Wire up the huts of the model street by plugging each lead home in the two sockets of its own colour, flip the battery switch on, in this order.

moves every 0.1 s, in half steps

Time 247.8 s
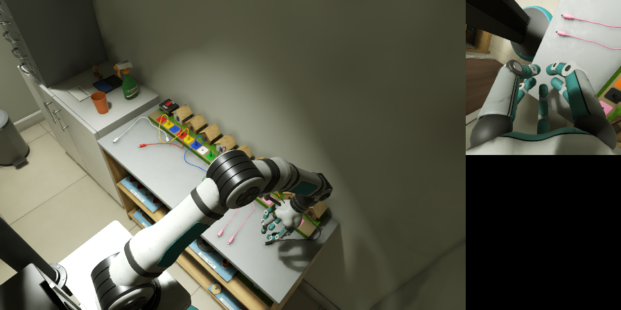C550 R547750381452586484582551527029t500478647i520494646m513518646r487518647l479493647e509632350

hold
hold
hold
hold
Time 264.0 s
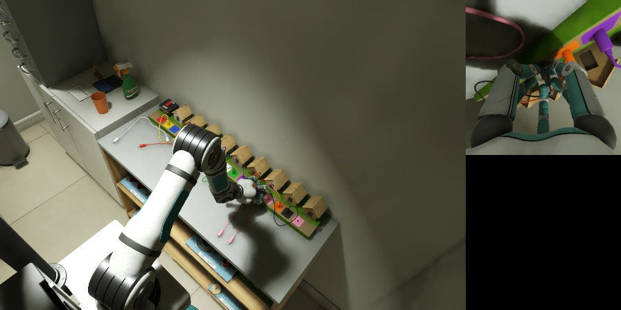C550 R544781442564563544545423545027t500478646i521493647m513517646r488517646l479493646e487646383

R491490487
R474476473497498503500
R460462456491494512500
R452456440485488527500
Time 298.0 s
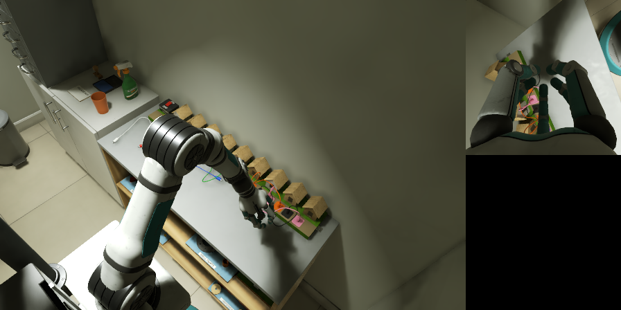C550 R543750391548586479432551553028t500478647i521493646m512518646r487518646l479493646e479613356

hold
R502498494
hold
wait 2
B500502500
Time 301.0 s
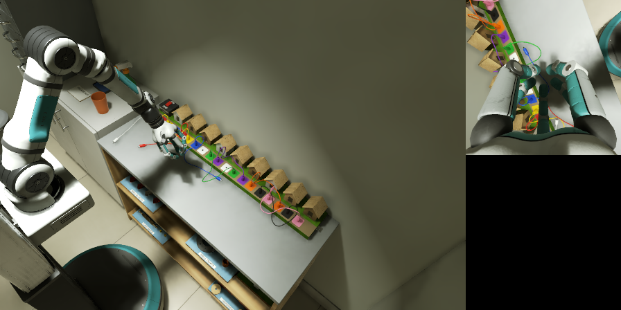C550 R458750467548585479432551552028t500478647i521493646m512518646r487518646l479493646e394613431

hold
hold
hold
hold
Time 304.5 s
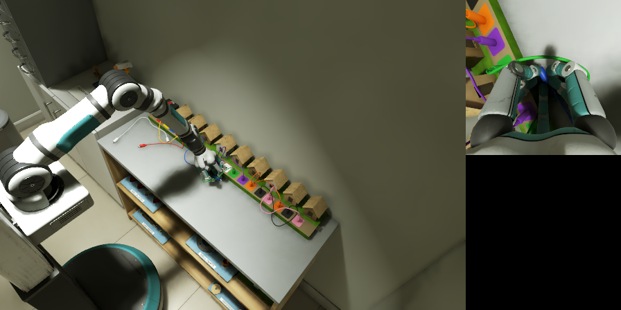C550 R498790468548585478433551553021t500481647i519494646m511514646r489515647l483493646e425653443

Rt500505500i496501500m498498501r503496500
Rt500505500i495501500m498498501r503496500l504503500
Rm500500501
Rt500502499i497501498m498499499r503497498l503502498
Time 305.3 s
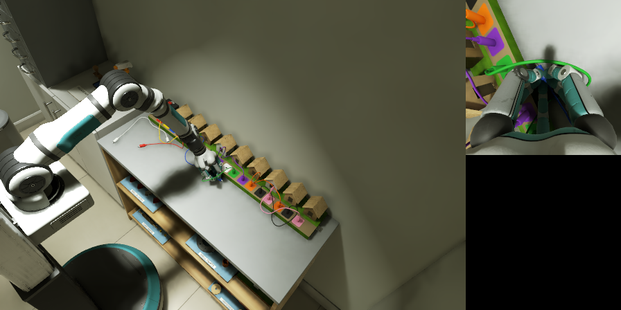C550 R499791468548585478433551553010t500487646i513496645m509510646r491511646l489496646e425653444

Rt500504498m496497497r505495497l505502497
Ri496501499
Rm496497498
R501490498l504501498
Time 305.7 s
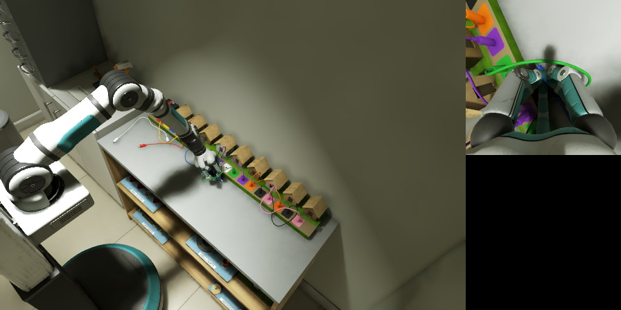C550 R498791468548585478433551553009t500489646i511496645m509509646r492510646l490497645e425653444

R498476499
R488456505504502499500t500502499i498501499m497498499r503497498l502501499
R472438513511508497500t500498501i502500501m499502501r501501500l498499501
R442432532527524493500
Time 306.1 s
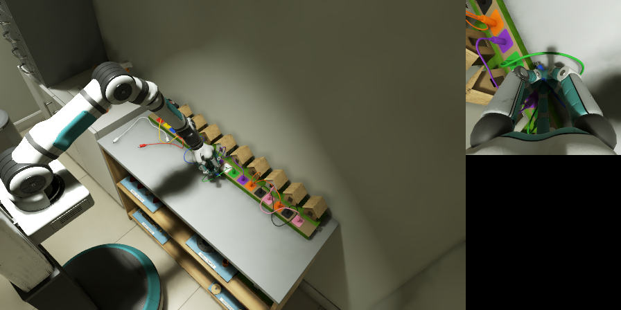C550 R495781470548585481436549559011t500487646i512496646m509510647r491511647l489496646e422645442

R416438551545540493500i501500501m498502501r501501500l498499501
R406452558554548498500
R411466557557550503500
R416476559558552507500r502500499
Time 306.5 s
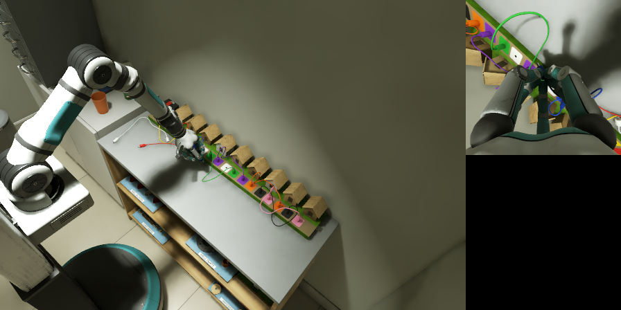C550 R475771483546589499464520591012t500487647i513496647m509512648r491511647l488496646e410632442

R420482562557554513500m497500499
R419486564552554514500r503499499
R420488570546556514500m497499499
R420490576542558513500m497499499
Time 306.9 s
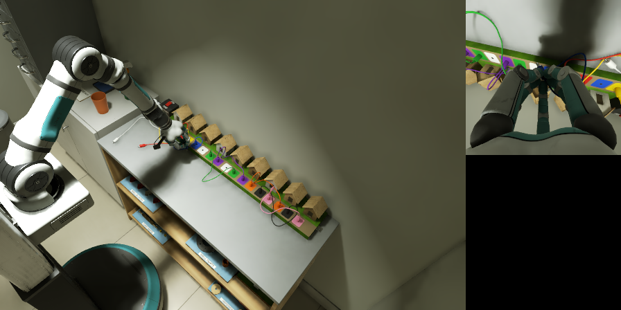C550 R458768499541590514504483598012t500487647i513496647m508512647r491511647l487496646e402626443

R423494581539560510500m497499498r503499499
R425498582537560508500
R432500588538562506500r504499499
R438504593540564506500
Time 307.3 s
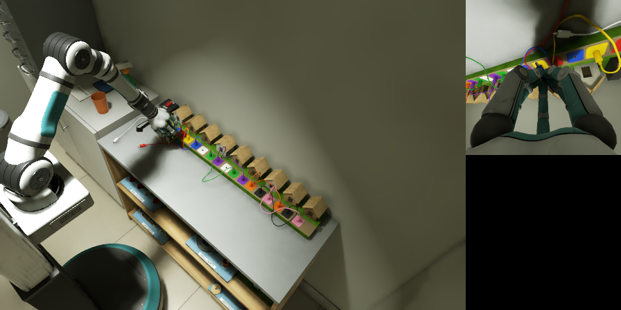C550 R443768518544588519546459579011t500487647i513496647m508511647r491511647l487496646e392629451

R452514595541564509500m497499499r504499498
R467524595545562512500
R490530578535546509500
R509534554521524506500
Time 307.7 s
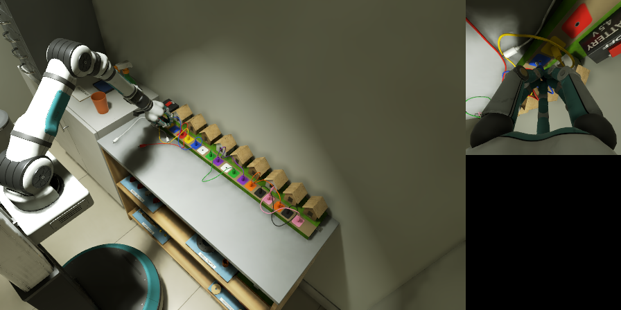C550 R437774536547585524573447543011t500487647i513496647m508511647r492511646l487496646e387639461

R514526526510510503500
Rm496499499
hold
R501496496r504499499
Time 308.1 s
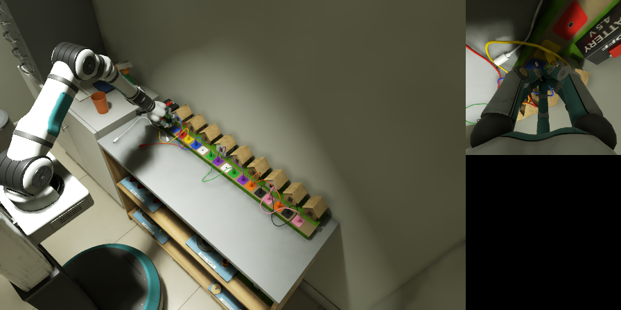C550 R439777538547584525574446540011t500487647i513496647m508511647r492511646l487496646e388643463

Rm496499498
hold
hold
R501498498
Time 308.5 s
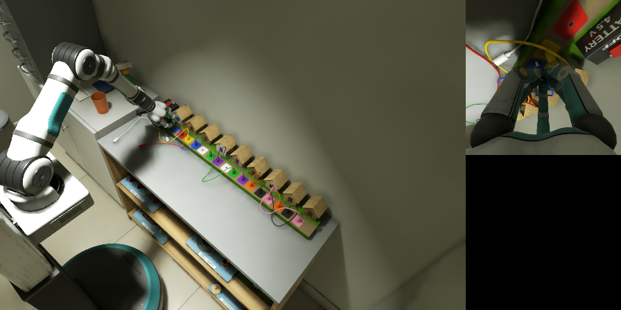C550 R439777539547584525574447540011t500487647i513496647m508511647r492510647l487496646e389643463

hold
hold
R515498491499498498500r504500499
R526498488
R525502490499498498500
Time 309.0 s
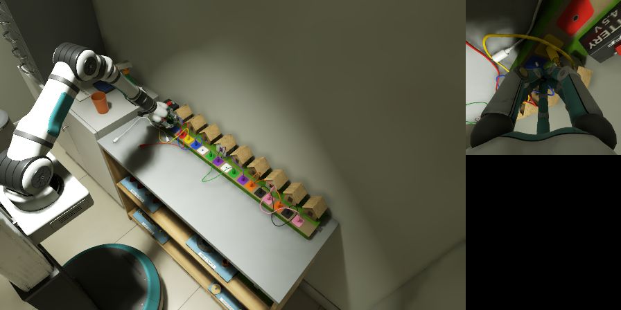C550 R442777538548584525574446541011t500487647i513496647m508511647r492511647l487496646e390643463

R516504496m495499498
R509506498
R507504498501500498500
R502502494504500491500
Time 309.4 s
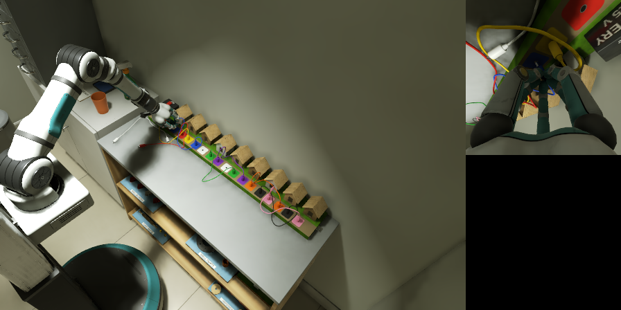C550 R444778537549584525573445542011t500487647i513496647m508511647r492511647l487496646e391645463

R496500491509500482500
R492500492512500476500
R490502491515500473500
R488504491518500472500r504500498
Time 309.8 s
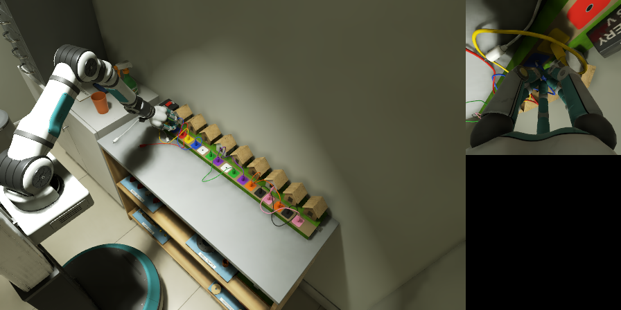C550 R443779536561573531563432537011t500487647i513496647m508511647r492511647l487496646e388646465

R487506493518500472500
R487506493514500477500
R487506495507500489500
R489506495499500502500
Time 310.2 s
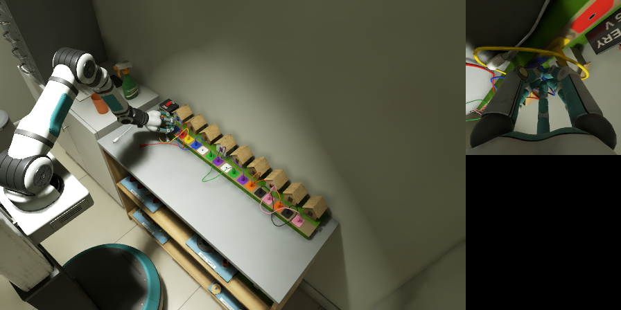C550 R441780535571559537551420530012t500487647i513496647m507512647r492512646l487496646e384651468

R495502497497500505500
Rm496497498
R501502496r505497498
hold
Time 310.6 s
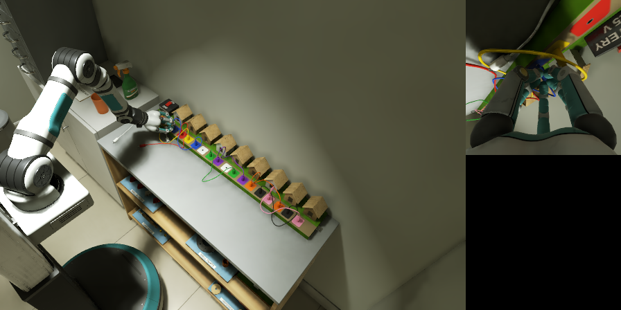C550 R440780535570561537553421531012t500487647i513496647m508512647r492513647l487496646e384650468

Rm496496498
R501502496499500504500r504496498
R501506496497500505500
R501506496497500505500r504496498
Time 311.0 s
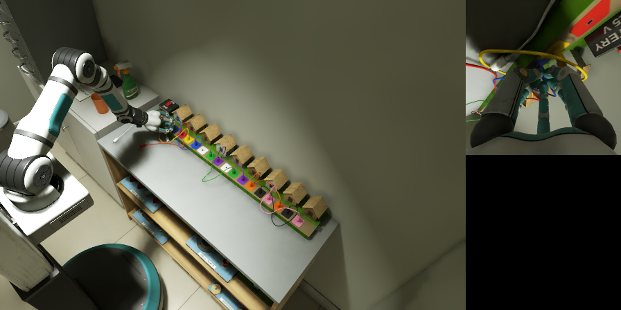C550 R440780535569562536554422531012t500487647i513496647m508512647r492512647l487496646e384650468

Rm496495497
Rr504495497
hold
Rm496494497r504494497
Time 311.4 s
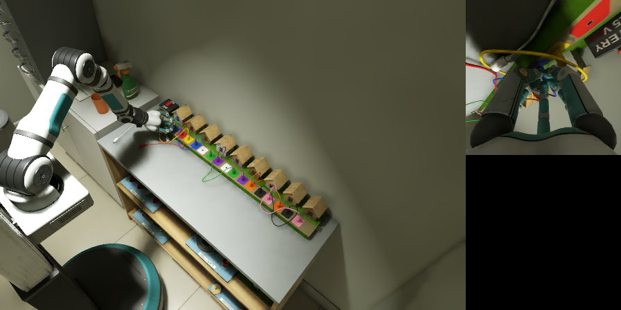C550 R440780535569563536554422532012t500487647i513496647m508512647r493513647l487496646e385650468

R502506494497500505500
R500510492496500507500m496494496
R500512492496502507500r503493497
R500514492496502507500
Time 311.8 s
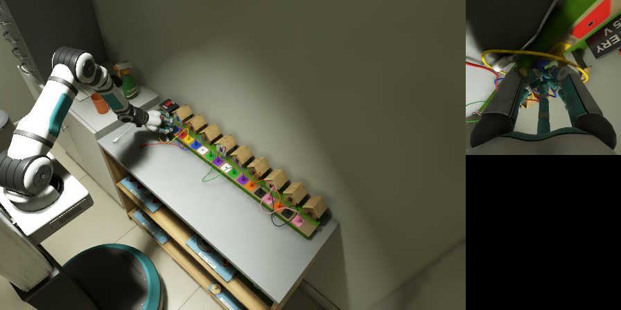C550 R440781535568565535556424532013t500487647i513496647m508513647r493513648l487496646e385650468

R500516494m495493496r503493496
R502518494r503492496
R502518494m495491495r503491495
R503516495r504490495
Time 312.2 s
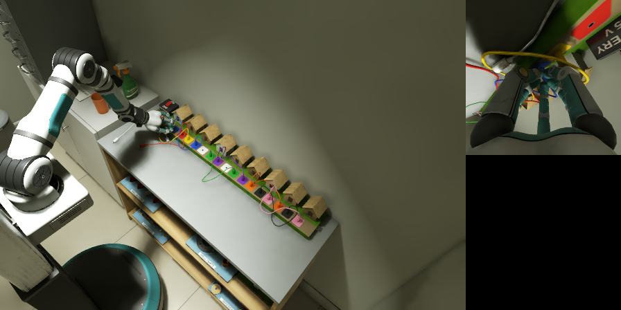C550 R440781535567565535557424532014t500487647i513496647m508514648r492514648l487496646e385650468

Rm496489494r504489494
Rr504489494
Rm496489494r504488494
R500516492m496489494
Rm496489494r505488494
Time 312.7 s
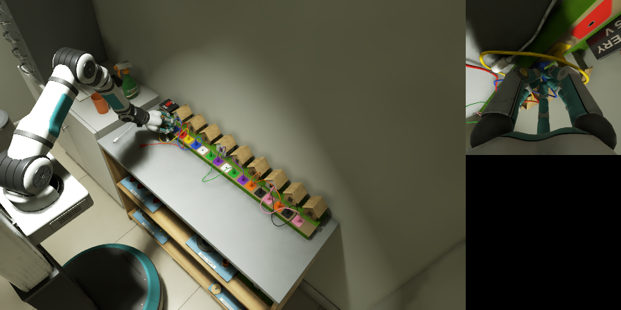C550 R440781536567565535557424532013t500487647i513496647m508513647r492513647l487496646e385650468

R495518488m496488494
R491518485r505487494
Rm496487494r505487493
hold
R502512492r505488493
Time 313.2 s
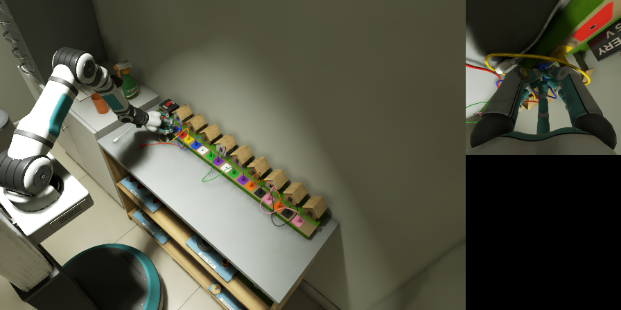C550 R440782535567565535557424532012t500487647i513496647m508512647r491511647l487496646e385650468

R503514495
R503514495
R503514495m495489494r506489494
hold
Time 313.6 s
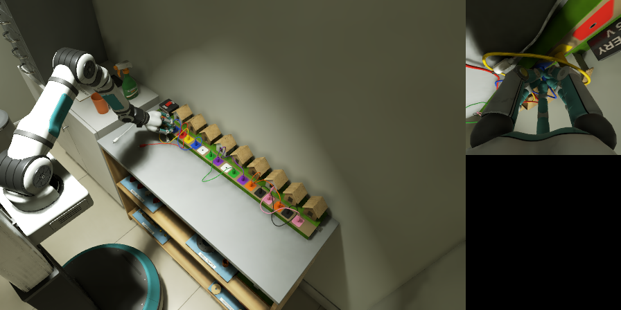C550 R440782535567565535557424532010t500487647i513496647m508510647r491510646l487496646e385651468

R498514491r506490494
hold
Rm494490494r506490494
hold
Rr506491494
Rt500499500i501500500m495491494r506492494l499500500
R502506494498500501500t500495500i504499500m497494494r504495494l496499500
R502498494501500498500t500492500i508498500m500498494r501499495l492498500
R502494494501500496500i507498500m500500495r499501495
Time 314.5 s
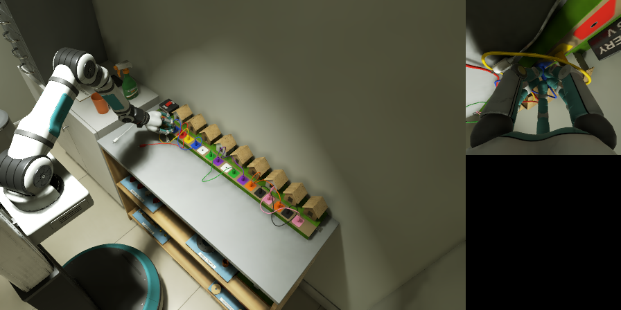C550 R441782535568564535556424532013t500482647i516495646m509510645r492509644l484495646e385651468

R500492494503500497500m501503497r498504498
R501492496503500497500m502505500r496507503
Rm503507504r496507505
Rm503506505r497506504
